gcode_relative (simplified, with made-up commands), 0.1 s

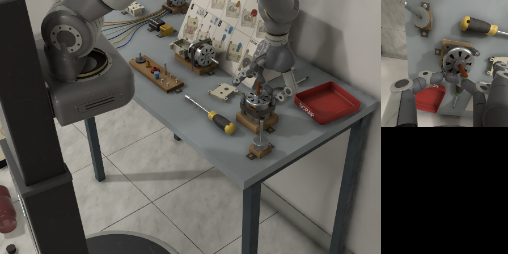R 574 -58 100, 0 0 -100, -27 96 0, 3, tips 0 -15 158, 30 114 166, 0 11 160, -30 113 167. Camera -217 -1133 1046, 34 70 -62, 88 -47 -4

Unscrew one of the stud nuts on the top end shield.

G91 G1 X-0.4 Y-0.1 Z0.1 A0.2 B0.1 C1.0 S0.0
M100 (thumb) 0.0 1.0 -1.0
M100 (middle) 0.0 -1.2 -1.0
M100 (ring) 0.0 -0.8 1.2
